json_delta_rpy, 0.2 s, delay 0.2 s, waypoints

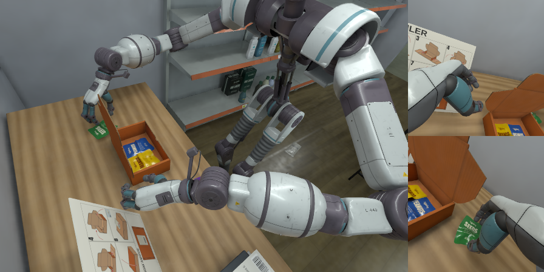R 714 -303 848, -4 11 -99, 92 39 1, 59, tips 21 18 154, 30 98 155, 6 98 154. L 720 156 960, 11 -77 -62, -99 -16 2, 39, tips 21 -28 153, 30 -88 154, 5 -88 154. Base. Camera 804 499 1562, -46 -51 -73, -83 54 14

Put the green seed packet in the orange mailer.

{"right": {"position": {"x": 13.2, "y": 7.4, "z": -10.9}, "rotation": {"roll": -0.6, "pitch": -0.2, "yaw": -1.9}, "thumb": {"thumb_x": 0.0, "thumb_y": -0.3, "thumb_z": 0.0}, "index": {"index_x": 0.0, "index_y": 0.2, "index_z": 0.0}, "middle": {"middle_x": 0.0, "middle_y": 0.2, "middle_z": 0.0}}, "left": {"position": {"x": -0.2, "y": 0.8, "z": 0.0}, "rotation": {"roll": 0.4, "pitch": -0.1, "yaw": 0.0}, "thumb": {"thumb_x": 0.1, "thumb_y": -0.3, "thumb_z": 0.0}, "index": {"index_x": -0.1, "index_y": 0.8, "index_z": 0.0}, "middle": {"middle_x": 0.0, "middle_y": 0.4, "middle_z": 0.0}}, "base": {"forward": 0.0, "left": -0.1, "turn_left": 0.0}}
